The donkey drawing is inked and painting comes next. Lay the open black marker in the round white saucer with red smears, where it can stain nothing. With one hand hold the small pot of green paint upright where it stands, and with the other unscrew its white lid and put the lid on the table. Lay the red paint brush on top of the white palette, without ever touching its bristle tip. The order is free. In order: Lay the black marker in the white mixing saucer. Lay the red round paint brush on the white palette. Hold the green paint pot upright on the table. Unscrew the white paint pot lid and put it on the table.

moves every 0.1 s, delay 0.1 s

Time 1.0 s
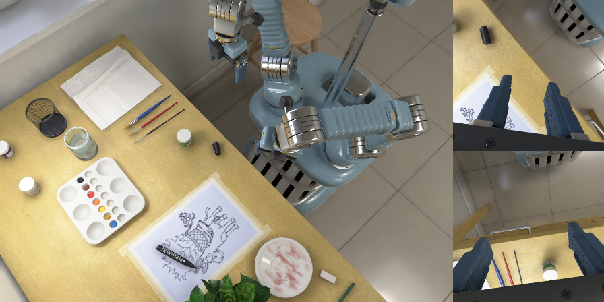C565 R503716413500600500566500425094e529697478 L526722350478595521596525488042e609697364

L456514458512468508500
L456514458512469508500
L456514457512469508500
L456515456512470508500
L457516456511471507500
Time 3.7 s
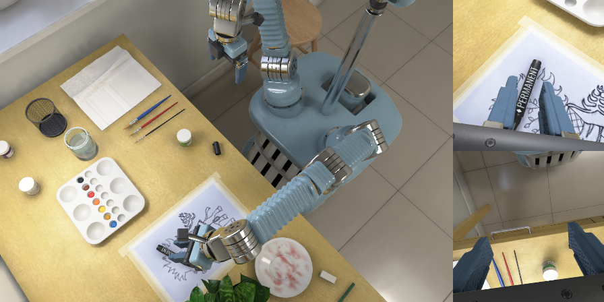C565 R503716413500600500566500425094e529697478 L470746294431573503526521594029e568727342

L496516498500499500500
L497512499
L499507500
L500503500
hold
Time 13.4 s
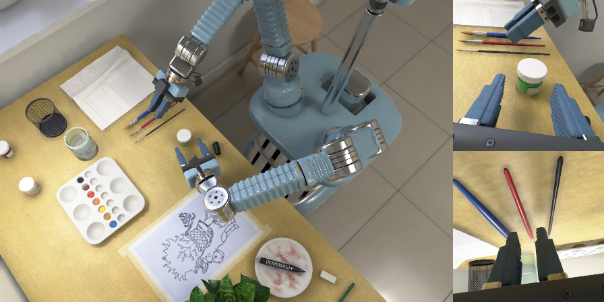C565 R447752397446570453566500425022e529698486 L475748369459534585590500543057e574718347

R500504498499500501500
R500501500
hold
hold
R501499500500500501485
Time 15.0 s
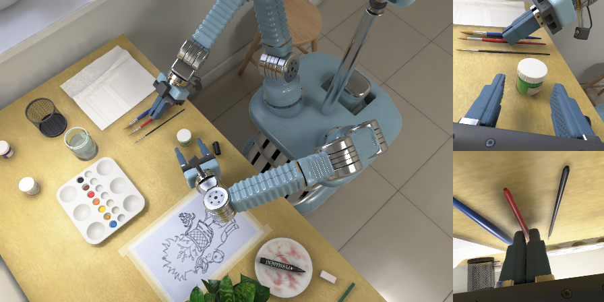C565 R447753396444567451566500425006e529698486 L475748369459534585590500544057e574718347

R484476472
R477480461
R471485453
R468489449
R467493448
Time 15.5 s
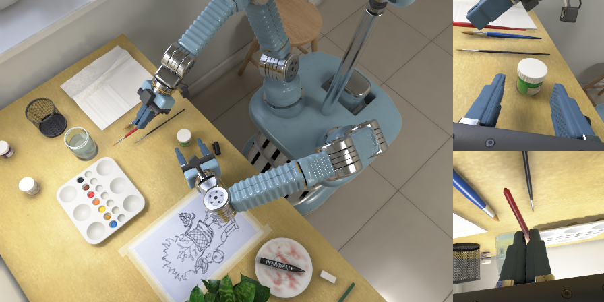C565 R435743378445568452566500425006e517700466 L475748369459534585590500544057e574718347

R468497448
R468500447
R468503448
R469505451
R473506457
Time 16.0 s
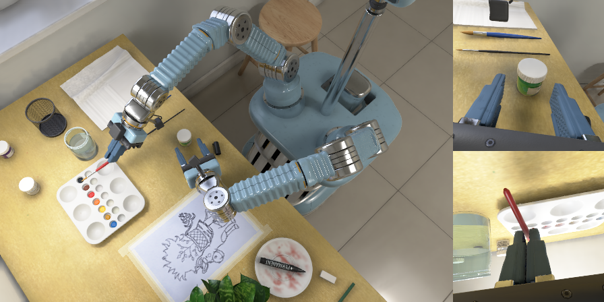C565 R420743354445568452566500425006e504710443 L475748369459534585590500544057e574718347

R480505469
R487503480
R494499491
R498499497
R500498500
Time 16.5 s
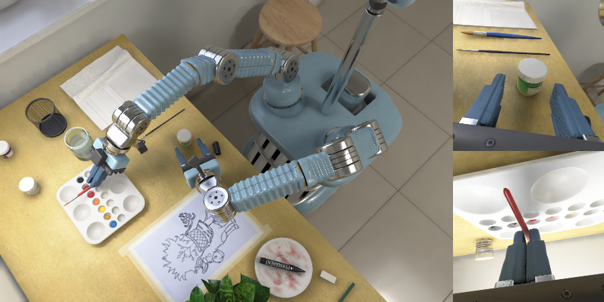C565 R411746339444567451566500425006e497726425 L475748369459534585590500544057e574718347

hold
hold
R500500500500501500500
R499503500
R499507500
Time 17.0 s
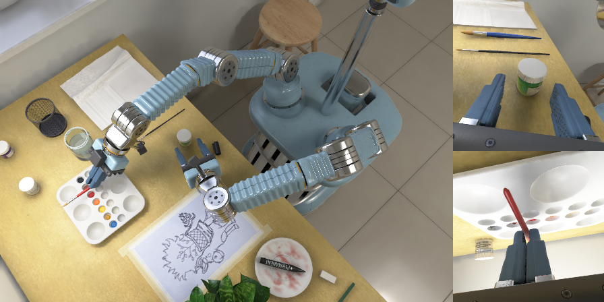C565 R410746339444567452565500424006e496726424 L475748369459534585590500544057e574718347

R499508500
R500507500
R500504500500500500518
hold
R501499501
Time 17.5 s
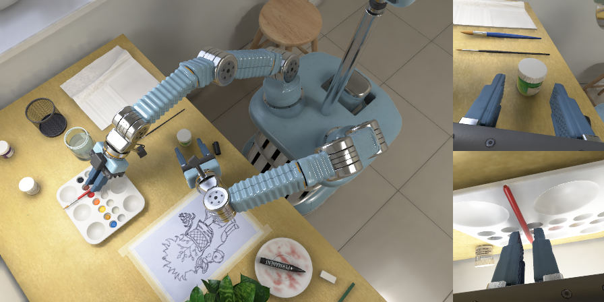C565 R409750338444567452565500424023e496726424 L475748369459534585590500544057e574718347

hold
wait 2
R503495502 L500501503
R505490504500501500500 L499503506
R509485508499505498500 L497506511
R513482511498510496534 L496508515
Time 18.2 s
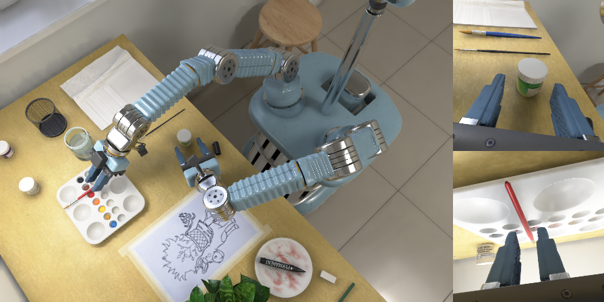C565 R411747340443567453563499422024e498724425 L474749371459534585590500544057e573718347

R518482514497516492500 L495509516
R523484516496522489500 L495508515
R525487518496526487500 L495507512
R526488519496529486500 L497504509
R527490519496529486500 L499501505
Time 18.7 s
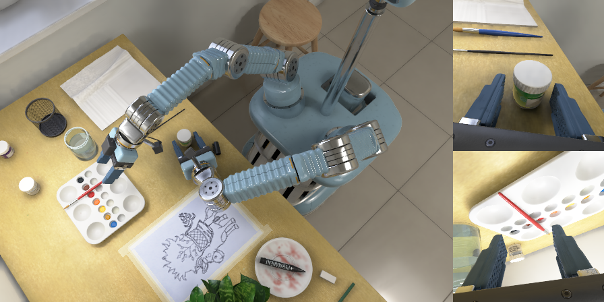C565 R420741347442575468533485407058e504718425 L472754378459534585590500543057e572718349

R529492519496529486500 L500499502500500500460
R530493520495530486500 L500499501500501500460
R531495520495530485500 L501499500500501500460
R532497521496529485500 L501499500500500500462
R533497521496529485500
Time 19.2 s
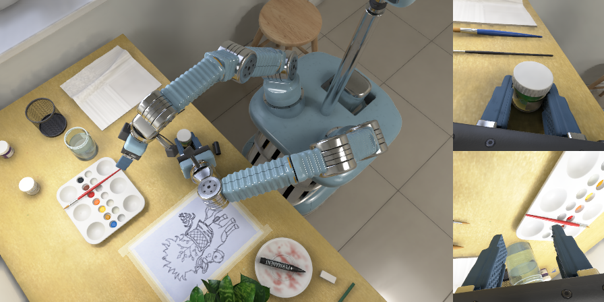C565 R435737357451586489477475406058e510717421 L471754378460534585590500543037e571719349

R534498520495529485500
R535498520495530485500
R535500521496529485500
R537502521496529485500
R538503521495529485500
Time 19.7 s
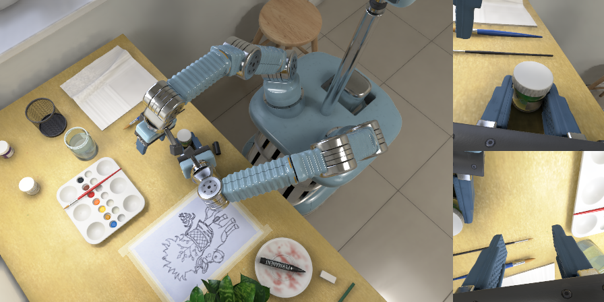C565 R452737367472596501429480433058e513714422 L471754378460534585590500543037e571719349

R538504521495529485500
R537505520496527486500
R532504517497523488500
R525503512497517491500
R516501508498511494500
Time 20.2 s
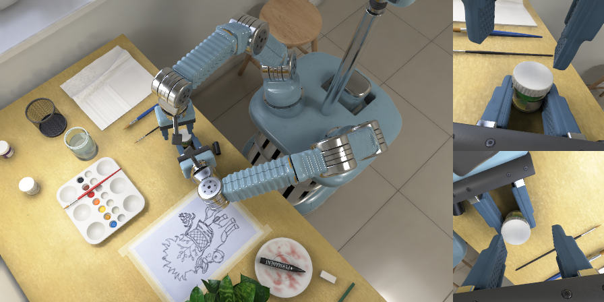C565 R469740376495600501404496473058e518705435 L471754378460534585590500543037e571719349

R508500504499506496500
hold
hold
hold
R501501500500500500494
R501505500
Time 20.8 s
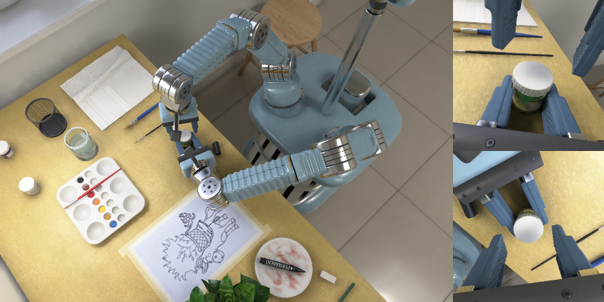C565 R472740377500600500402500481058e519704439 L471754378460534585590500543037e571719349

R501509500
R501511500
R501511500
R501510500
R501506500
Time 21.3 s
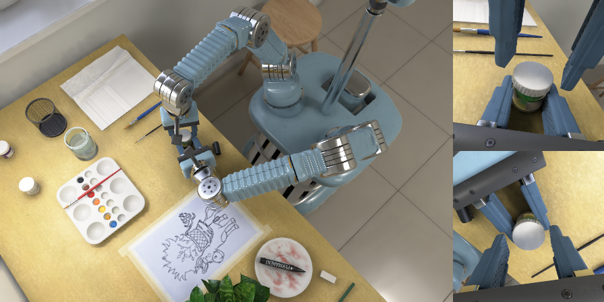C565 R472746377500600500402500481052e519703440 L471754378460534585590500543037e571719349

hold
hold
hold
R501499500500499500460
R500499500500499500460
R500499500500500500460
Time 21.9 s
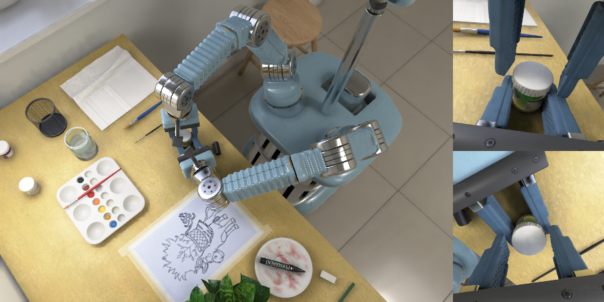C565 R472747377500600500402500480048e519703440 L471754378460534585590500543037e571719349

R501499501500500500490
R501499501500500501490
R501499501500500501490
hold
hold
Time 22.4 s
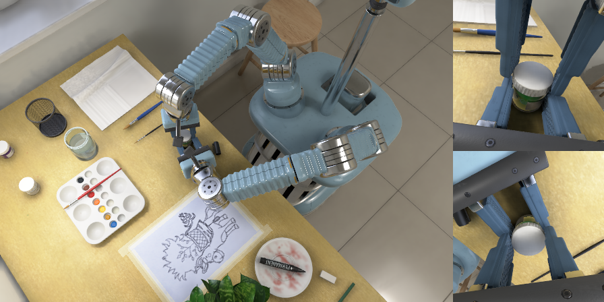C565 R472747377500600500402500480041e519703441 L471754378460534585590500543037e571719349

hold
R501499501500500500500
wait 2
R501499501500494500500
R501499501500488500500
R501499501500480500500
R501499500500472500500
R501499500500464500500
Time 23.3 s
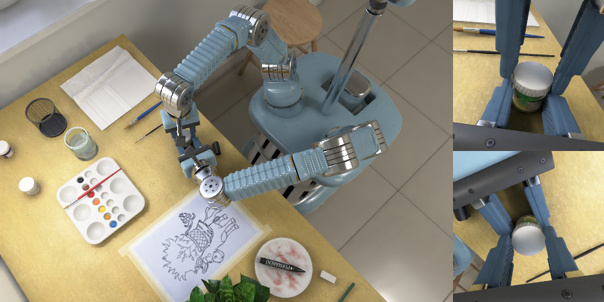C565 R472747377500600500405500468041e519703441 L471754378458534584589500545037e572718349

R501499501500457500500
R501499501500449501500
R501499501500445501500 L501499500500502500500
R501499501500444500500
R501499501500442500500
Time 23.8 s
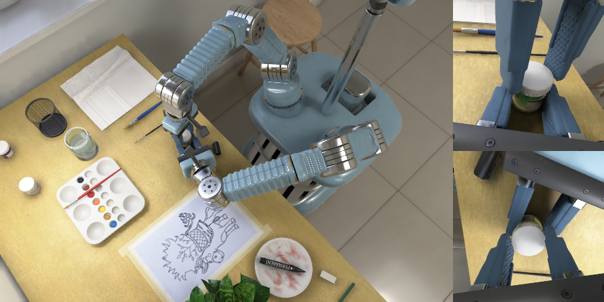C565 R472747377500600500463500407041e516703443 L471754378459534585590500543037e571719349

R501499500500443500500 L501499500
R501499500500442500500
R501499500500442500500
R501499500500443500500
R501499500500443499500
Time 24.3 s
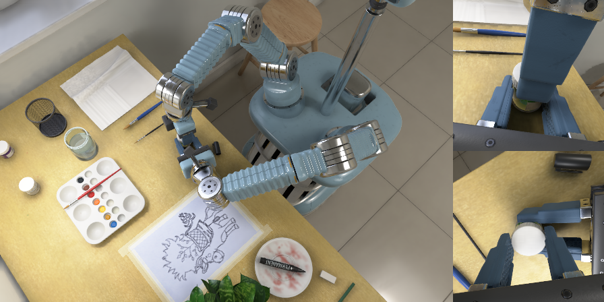C565 R472747377499600500560501420041e513704444 L471754378460534585590500543037e571719349

R501499500500442499500
R501499500500442499500
R501499500500443500500
R501498500500443499500
R502498500500443499500
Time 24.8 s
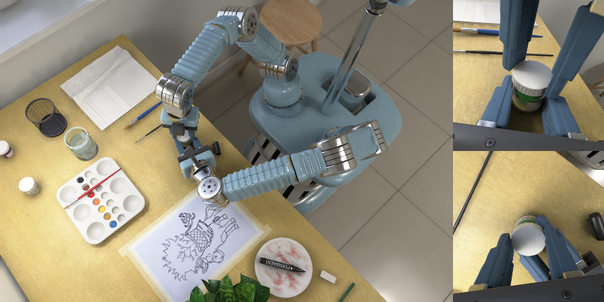C565 R472747377499600500600501499041e511705445 L471754378460534585590500543037e571719349

R502497500500443499500
R501497500500444500500
R501497500500451500500
R501497500500462500500
R501498500500479500500
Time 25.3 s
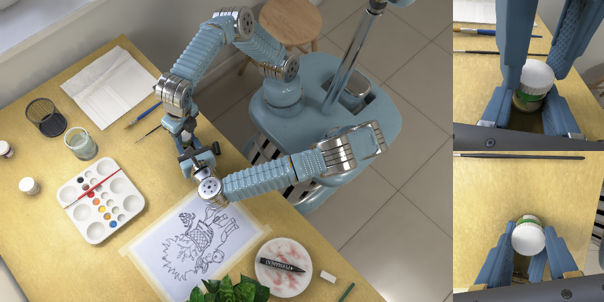C565 R472746377500600500556500583041e508707446 L471754378460534585590500543037e571719349

R501498500
R501498501500499500500
hold
hold
R501496501500502500500
R501493504500505500500
